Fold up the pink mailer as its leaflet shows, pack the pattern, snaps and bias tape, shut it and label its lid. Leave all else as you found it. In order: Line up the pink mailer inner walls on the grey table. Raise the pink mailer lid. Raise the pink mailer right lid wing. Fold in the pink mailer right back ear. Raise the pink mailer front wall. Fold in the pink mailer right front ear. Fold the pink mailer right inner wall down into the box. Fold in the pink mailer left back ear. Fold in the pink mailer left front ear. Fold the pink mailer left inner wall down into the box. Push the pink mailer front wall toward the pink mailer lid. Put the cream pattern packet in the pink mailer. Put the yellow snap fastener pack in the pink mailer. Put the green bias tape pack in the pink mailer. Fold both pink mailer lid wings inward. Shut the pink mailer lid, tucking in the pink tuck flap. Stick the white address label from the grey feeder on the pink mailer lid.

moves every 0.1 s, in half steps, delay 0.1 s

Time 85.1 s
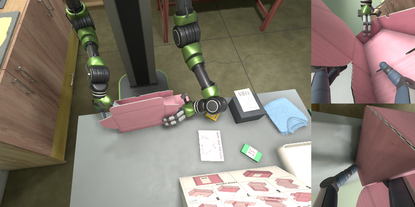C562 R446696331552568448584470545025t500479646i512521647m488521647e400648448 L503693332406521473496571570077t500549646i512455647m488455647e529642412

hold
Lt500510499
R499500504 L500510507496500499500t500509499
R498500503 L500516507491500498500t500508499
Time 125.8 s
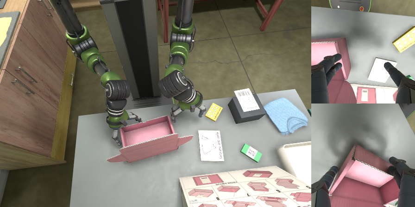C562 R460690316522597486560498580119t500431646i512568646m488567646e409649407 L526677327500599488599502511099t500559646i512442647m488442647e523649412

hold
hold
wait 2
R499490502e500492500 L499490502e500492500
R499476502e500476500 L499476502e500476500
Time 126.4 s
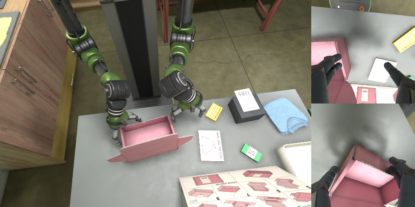C562 R460690316522597486560498580120t500431646i512568646m488569646e409649407 L526677327500599488599502511099t500559646i512442647m488442647e523649412

R499456502e501458498 L499456502e498458499
R500440503e501448498 L500440503e500448497
R500432503e502444497 L500430503e499444494
R500434503e501444498 L500434503e498444496
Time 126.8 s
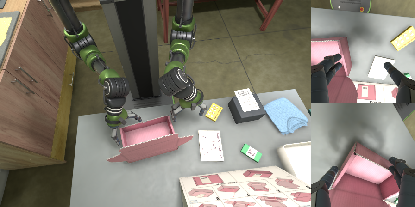C562 R460685316522597486560498580120t500431646i512568646m488569646e409644407 L526672327500599488599502511099t500559646i512442647m488442647e523644412

R500438500e501444498 L500438500e500444497
R500444500e501444498 L500444500e500444500
R500444500e501444498 L500444500e500444500
R500446503e500444500 L499446502e500444500
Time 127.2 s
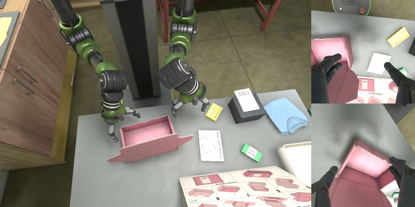C562 R460674316522597486560498580120t500431646i512568646m488569646e410635407 L526661327500599488599502511099t500559646i512442647m488442647e523635411

R500452503e499444502 L500452503e500444503
R500466503e499452502 L500466503e502454504
R499482502
hold
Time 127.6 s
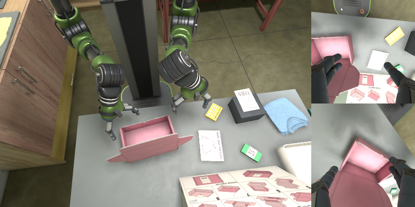C562 R460667316522597486560498580120t500431646i512568646m488569646e409626407 L526653327500599488599502511099t500559646i512442647m488442647e523626412

hold
hold
Lt500501500
Lt500508499i500493499m500492499
Lt500523495i500478495m500477495
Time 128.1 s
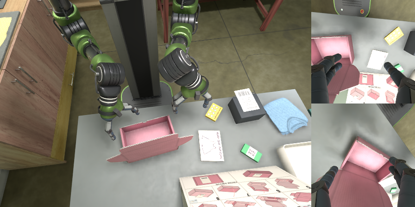C562 R460666316522597486560498580120t500431646i512568646m488569646e409624407 L526653327500599488599502511100t500559646i512442647m488442647e523625412

Lt500536487i500468489m500465488
L499498502t500535483i500467485m500467485
Lt500524485i500474485m500475485
hold
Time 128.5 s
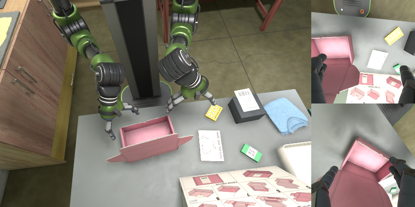C562 R460666316522597486560498580120t500431646i512568646m488569646e409624407 L526653327499599488599502511126t500595633i512409636m488408636e523625412

hold
hold
R464490478506506489500t500504500i500495500m500495500 L513506503496488502500t500495503i500505503m500505503
R431484452512512481500t500512500i500487500m500487500 L526514502490476503500t500487509i500513508m500513508
R401478429518516473500 L539520502488466503500t500487509i500513508m500513508
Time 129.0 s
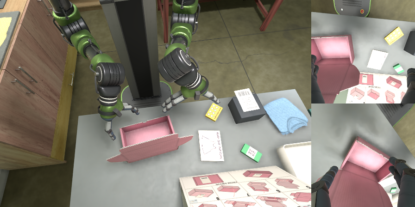C562 R460666315523596486561497579118t500432646i512567646m488568646e410624407 L526653327499599487599502512126t500601628i512400630m488400630e523625412

R391476422519518472500t500511500i500488500m500488500 L542522502486462505500t500498502i500502501m500502501
R387476421519518469500t500511500i500488500m500488500 L543522500488462506500t500486507i500511505m500510505
R393476426517518471500t500511500i500488500m500488500 L543522500488460506500t500496502i500503502m500503502
R422482448513512480500t500510500i500495500m500495500 L541522499488460506500t500484508i500512507m500513507
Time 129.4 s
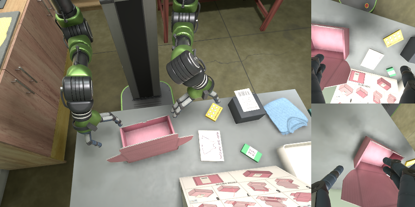C562 R444662303537593494566479572089t500446646i512552646m488552647e414625401 L533656326500598481595506531126t500591636i512410636m488410636e524625414

R456488472t500504500i500495500m500495500 L541524499488458506500t500502499i500499500m500500501
Rt500502500 L541524496488458506500t500495502i500504502m500504502
Rt500512499i500488500m500488500 L540526493487458507500t500502500i500501501m500500501
Rt500504500i500497500m500497500 L540528488487456507500t500504498i500497499m500497498
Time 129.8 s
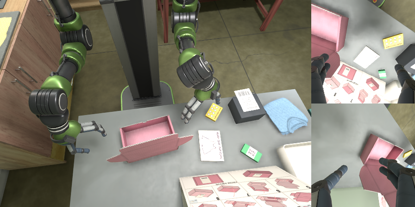C562 R434660296545589497567468567073t500454646i512544646m488545646e415624394 L540660326502597474585512551126t500583640i512417640m488417641e524625415

Rt500499500i500501500m500501500 L538530484488456509500t500506498m500496498
Rt500495500m500504500 L535532474488454509500
L533534470490454510500i500499499
L527534468491458508500
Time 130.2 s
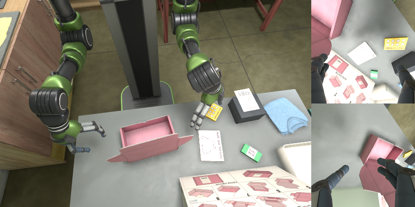C562 R434660297545589497567469567068t500457646i512542646m488542647e415624394 L546665323504595469570520569126t500587638i512414640m488415640e524625413

L520530467494466508500
L516526469495472506500
L514524468495474506500
L513524467498474506500
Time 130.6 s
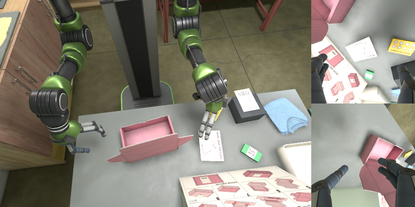C562 R434660296544590497567469567069t500456645i512543646m488543647e415624394 L550671317507594466552526581126t500587638i512414639m488414639e525624407

L510524464498472506500
L511526463500472507500
L511526463500472507500
L511526463501470508500
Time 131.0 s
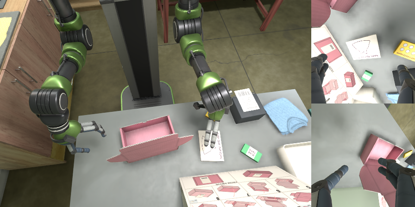C562 R434660296544590497567469567070t500456645i512543646m488543647e415624394 L552675311509594466538528588126t500587638i512414639m488414639e526624400

L511526463502470507500
L511526463502470507500
L511524466502472507500
L508518476502480507500
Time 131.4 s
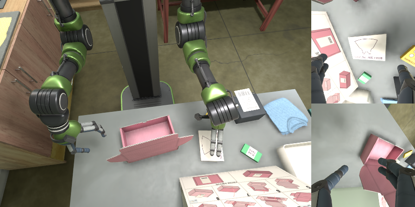C562 R434660296544590497567469567070t500456645i512543646m488543647e415624394 L554679305510594469522528593126t500587638i512414639m488414639e528622391

L504508488502488504500
hold
hold
L499498502
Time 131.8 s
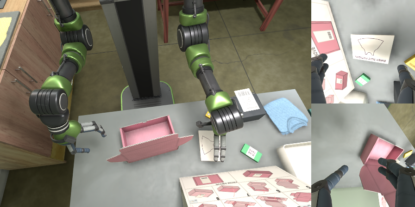C562 R434660296544590497567469567070t500456645i512543646m488543647e415624394 L555682302511595471513528595126t500587638i512414639m488414639e529620386

hold
L500508500503500500500t500499500
L502522501509498502500
L502536501515496504500
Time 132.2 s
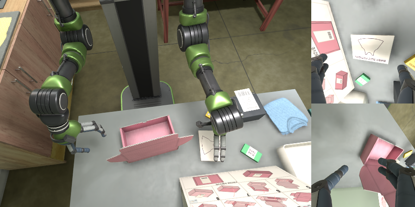C562 R434660297544590497567469567070t500456645i512543646m488543647e415624394 L555682302511595471513528595126t500587638i512414639m488414639e529620386

L502544501519494505500
L502544501522494504500
L502538501525494504500
L500532500525492504500
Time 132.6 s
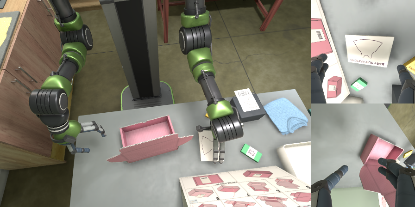C562 R434660296544590497567469567070t500456645i512543646m488543647e415624394 L555689302509598481510519598126t500586638i512414639m488414639e531618379

L500528500526492505500
L500530500523492503500
L502534501518494503500
L500538503
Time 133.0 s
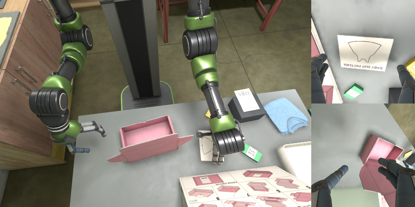C562 R434660296544590497567469567070t500456645i512543646m488543647e415624394 L555694302508600495505505600126t500586638i512414639m488414639e533612368

L500540503504498501500
L500534503
L499522502
hold
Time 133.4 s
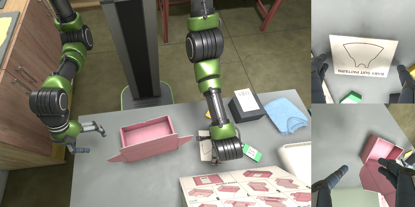C562 R434660296544590497567469567070t500456645i512543646m488543647e415624394 L555701302507600500503500600126t500586638i512414639m488414639e535608361

hold
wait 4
L500496503
hold
hold
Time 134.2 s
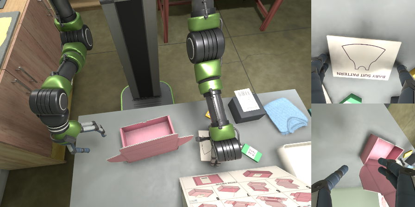C562 R434660296544590497567469567070t500456645i512543646m488543647e415624394 L555702302507600500503500600126t500586638i512414639m488414639e535607360

hold
Lt500497502i500503502m500504502
Lt500496503i500504503m500505503
Lm500504503
Lt500496503i500504503m500503503
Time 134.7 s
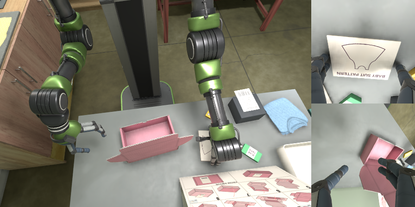C562 R434660296544590497567469567070t500456645i512543646m488543647e415624394 L555702302507600500503500600126t500584640i512417641m488418641e535607360

Lt500495503i500504503m500503503
Lt500495503i500505503m500505503
Lt500494503i500506503m500508503
Lt500495502i500506503m500508503
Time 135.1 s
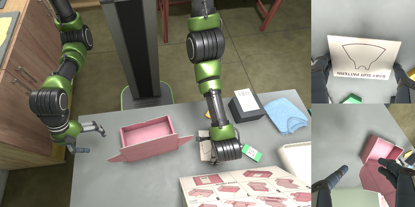C562 R434660296544590497567469567070t500456645i512543646m488543647e415624394 L555702302507600500503500600126t500579644i512421644m488421644e535607360

Lt500498501i500502501m500503501
Lt500493503i500504502m500505502
Lt500488504i500507502m500508503
Lt500487505i500509503m500509504
Lm500510504
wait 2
L499480502
L499460502497500500500
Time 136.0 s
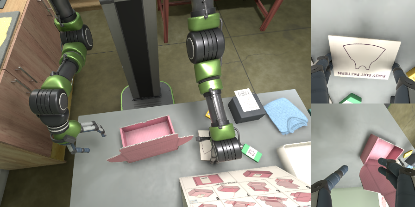C562 R434660296544590497567469567070t500456645i512543646m488543647e415624394 L555702302507600500503500600126t500576645i512423645m488424645e535607360

L500440503487504497500
L500432507474508495500
L498428509465512493500
L497428510460514492500
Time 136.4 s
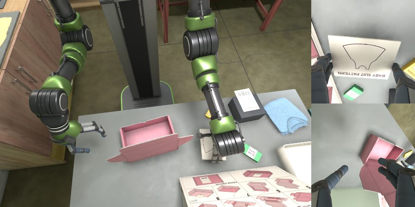C562 R434660296544590497567469567070t500456645i512543646m488543647e415624394 L555693302508599492506508600126t500576645i512423645m488424645e533613368

L494434518465516493500
L492442527472518494500
L492448534479520494500
L490452543485522493500
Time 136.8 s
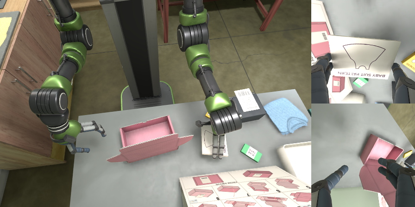C562 R434660297545589497567469567070t500456645i512543646m488543647e415624394 L554683304510596472515526595126t500576645i512423645m488424645e529620386

L483464565493530492500
L473476588499540492500
L462488596506546492500
L451492591510548493500
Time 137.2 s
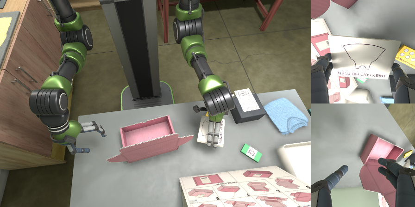C562 R434660296545589497567469567070t500456645i512543646m488543647e415624394 L551677314508594467533529590126t500576645i512423645m488424645e526624400

L441496568512546494500
L426498544511546496500
L412502516508546496500
L402504493508546496500
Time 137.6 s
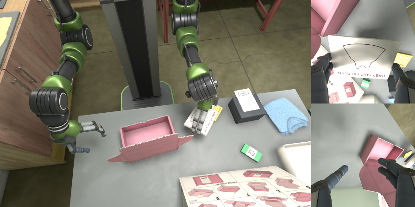C562 R434660297544590497567469567070t500456645i512543646m488543647e415624394 L541677325503596471556522580126t500576645i512423645m488424645e524625412

L391506477508546496500
L387506467508544496500
L382504463508544496500
L382504460508544496500
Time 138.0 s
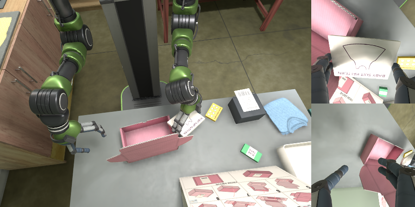C562 R434660296544590497567469567070t500456645i512543646m488543647e415624394 L524678321499597475575517564126t500576645i512423645m488424645e523625411

L382504460511544496500
L384506461512544494500
L382504460513542493500
L384506461514538491500
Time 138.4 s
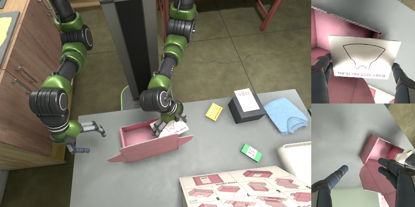C562 R434660296544590497567469567070t500456645i512543646m488543647e415624394 L505679315497598481589511544126t500576645i512423645m488424645e519624401

L384510461516534489500
L391522465518528489500
L421550475514520491500
L455578486
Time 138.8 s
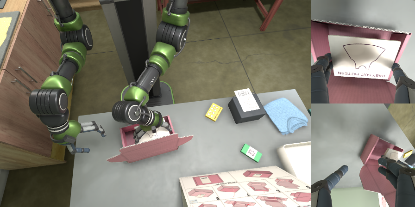C562 R434660296544590497567469567070t500456645i512543646m488543647e415624394 L487682308501600491596502527126t500576645i512423645m488424645e510620387

L484592498
L498590503
L500570503
L502550504
